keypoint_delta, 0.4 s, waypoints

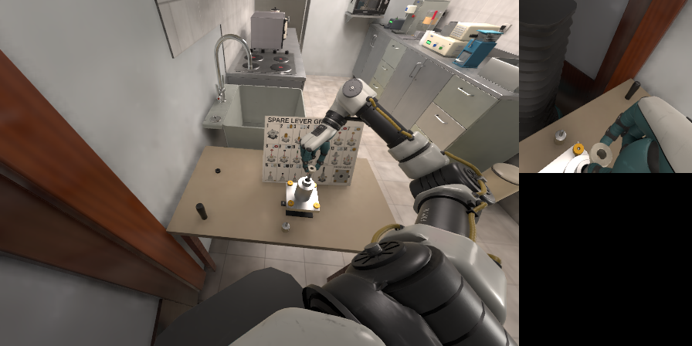R 184 414 392, 6 97 -25, -94 -4 -35, 11, tips 17 30 124, 15 66 126, 7 45 64, -10 42 58, -22 41 52. Base. Head -29 46. Camera 657, 2 75 66, 100 -2 0

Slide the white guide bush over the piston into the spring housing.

R503531501489500497509501504t499507498i501492498m500500500r500500500l501499501 B500500500
